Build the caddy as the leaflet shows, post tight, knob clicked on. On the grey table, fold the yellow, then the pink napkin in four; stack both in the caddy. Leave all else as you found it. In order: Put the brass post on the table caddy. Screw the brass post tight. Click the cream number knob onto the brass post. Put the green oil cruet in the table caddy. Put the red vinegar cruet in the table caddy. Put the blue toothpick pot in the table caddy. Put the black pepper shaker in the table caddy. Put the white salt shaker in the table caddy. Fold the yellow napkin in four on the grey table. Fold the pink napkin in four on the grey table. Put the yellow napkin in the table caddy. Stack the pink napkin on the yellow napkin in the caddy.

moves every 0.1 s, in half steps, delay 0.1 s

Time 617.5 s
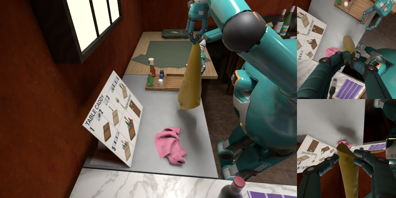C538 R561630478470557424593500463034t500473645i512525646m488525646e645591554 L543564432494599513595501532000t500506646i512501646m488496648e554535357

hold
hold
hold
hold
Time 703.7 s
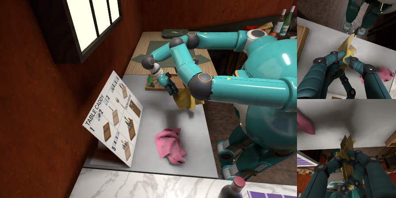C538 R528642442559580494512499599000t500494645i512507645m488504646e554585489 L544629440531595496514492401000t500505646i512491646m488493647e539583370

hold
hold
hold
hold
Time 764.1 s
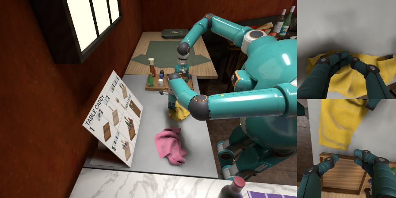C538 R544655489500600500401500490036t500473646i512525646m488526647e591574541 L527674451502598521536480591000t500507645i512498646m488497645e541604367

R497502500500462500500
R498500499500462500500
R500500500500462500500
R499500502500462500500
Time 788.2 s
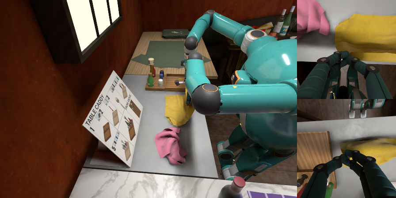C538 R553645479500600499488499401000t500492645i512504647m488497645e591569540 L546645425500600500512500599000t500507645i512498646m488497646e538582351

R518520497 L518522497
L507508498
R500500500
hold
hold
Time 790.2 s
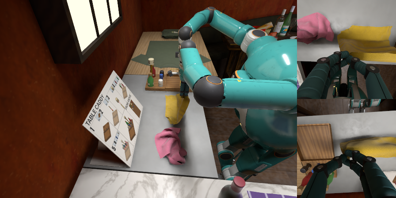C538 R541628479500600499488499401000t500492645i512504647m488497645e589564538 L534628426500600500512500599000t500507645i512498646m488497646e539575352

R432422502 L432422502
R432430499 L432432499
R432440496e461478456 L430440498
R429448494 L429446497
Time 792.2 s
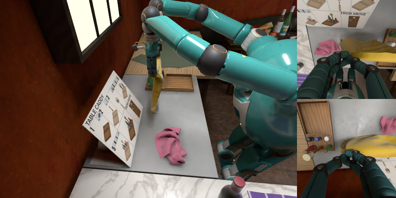C538 R504597478500600500488500401000t500492645i512504647m488497645e568555512 L497597424500600500512500599000t500507645i512498646m488497646e543559370

hold
hold
hold
hold
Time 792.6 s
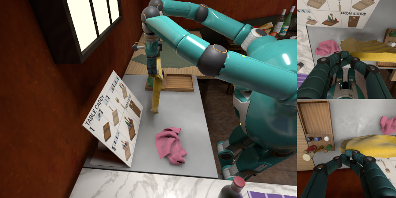C538 R504597478500600500488500401000t500492645i512504647m488497645e569555512 L497597424500600500512500599000t500507645i512498646m488497646e543559370

hold
hold
hold
hold
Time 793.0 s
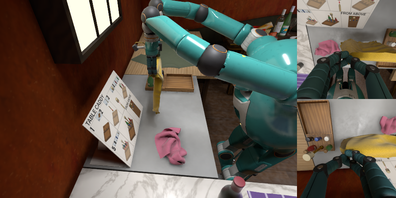C538 R504597478500600500488500401000t500492645i512504647m488497645e569555512 L497597424500600500512500599000t500507645i512498646m488497646e543559370

R510516504 L511516502
R523534504 L524534503
R542542510e527508545 L542544507500502500500
R558542513e538504554 L558542513
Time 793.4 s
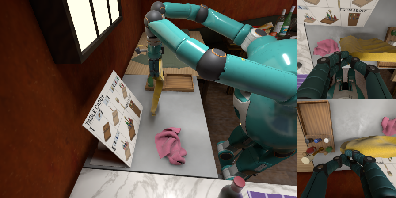C538 R508602478500600500488500401000t500492645i512504647m488497645e570557516 L501601425500600500512500599000t500507645i512498646m488497646e542561367

R571540516 L570540513500500500500
R578540517 L578538514
R576538516 L576538513
R572544512 L572546509
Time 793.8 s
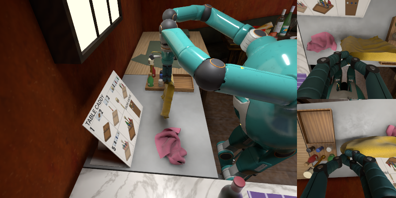C538 R523611481499600500488500401000t500492645i512504647m488497645e579558528 L516610428499600500513500599000t500507645i512498646m488497646e540566359

R566554507 L565556504
R560562501 L561562500
R558566497e526512522 L556566496
R556568496 L553568493e498526487
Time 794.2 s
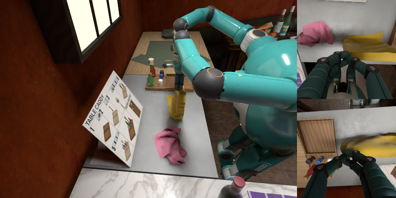C538 R537623482500600500488500401000t500492645i512504647m488497645e588562536 L531623429499600500513500599000t500507645i512498646m488497646e539571356

R555568495 L553568493
R555568495 L555568492
R555570495501500498500 L556570493498500499500
R552566495 L552566495
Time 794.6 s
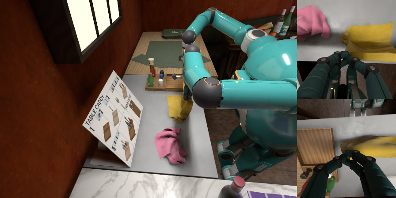C538 R549638481500600500488500401000t500493645i512504647m488497645e592565540 L542638427500600500513500599000t500507645i512498646m488497646e538578353

R545554497 L544554495
R533540499 L534540495
R517520499 L518520497
hold
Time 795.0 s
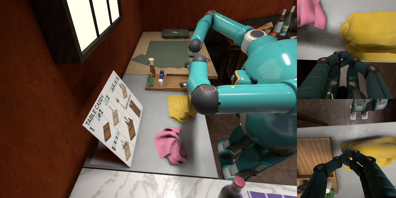C538 R558649480500600500488500401000t500493645i512504647m488497645e594570542 L551648426500600500513500599000t500507645i512498646m488497646e538585354

R500500500
L498502499
R497498500 L497498500
R490486502500500503500 L489486501500502503500
R480470501501500508500 L480470501499504507500
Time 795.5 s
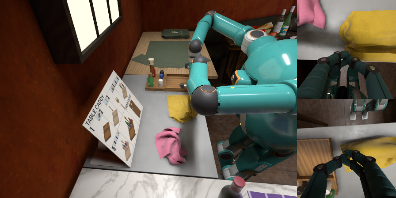C538 R558649480500600500488500401000t500493645i512504647m488497645e594570542 L551648426500600500513500599000t500507645i512498646m488497646e538585354

R468448504501500511500 L467450501501508511500
R456432505501500514500 L458436503501512514500
R451422505501500517500 L449426504500514516500
R448420505503500518500 L446422504500514518500
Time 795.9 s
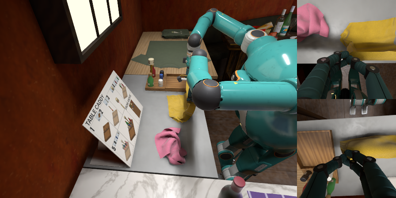C538 R551638481492600500488499401000t500493645i512504647m488497645e596566542 L544638427492600501518501598000t500507645i512498646m488497646e538578353

R446418504503500518500e501468490 L446422504500514518500
R446420504503500518500e499468489 L446424504500514518500
R446424504504500520500 L446426504499516520500
R446428504503500521500 L448432505497516521500
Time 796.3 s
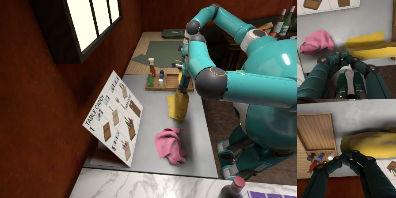C538 R539621482479598502488500401000t500493645i512504647m488497645e596560541 L532622428479598502528504596000t500507645i512498646m488497646e540568353

R446434504502500523500 L448438505496518523500
R446438504503502524500 L446444504496518526500
R448444502503500524500 L448448502496518526500
R451446502503500521500 L451454502496518523500
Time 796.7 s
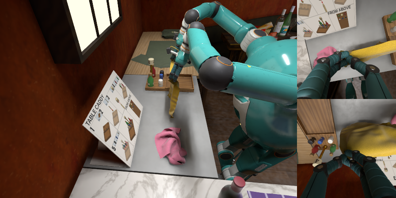C538 R527606483463593504488500401000t500493645i512504647m488497645e595556539 L520607429463593504539512591000t500507645i512499645m488497646e541561353

R462458501503500518500 L461462503496514517500
R472470502501500514500 L472472502497510513500
R486484501 L486486501499506507500
L494496500500502503500
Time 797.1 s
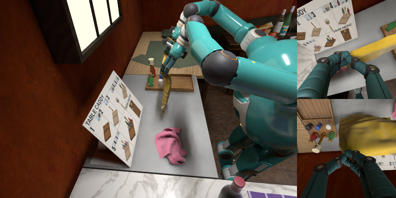C538 R518596483451587506488500401000t500493645i512504647m488497645e594555537 L511599430452587505547521586000t500507645i512499645m488497646e543557353

hold
hold
R499500502
hold
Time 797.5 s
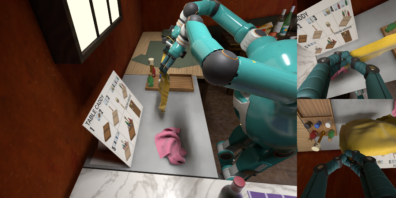C538 R518595483451587506488500401000t500493645i512504647m488497645e594555537 L511598430451587506547521586000t500507645i512499645m488497646e543557353

L503502500
hold
hold
L500500500
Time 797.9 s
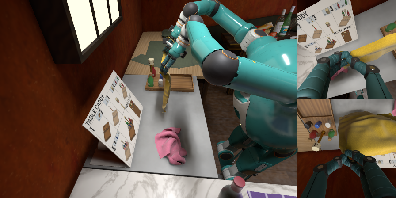C538 R518595483451587506488500401000t500493645i512504647m488497645e594555537 L511598430451587506547521586000t500507645i512499645m488497646e543557353

hold
hold
hold
hold
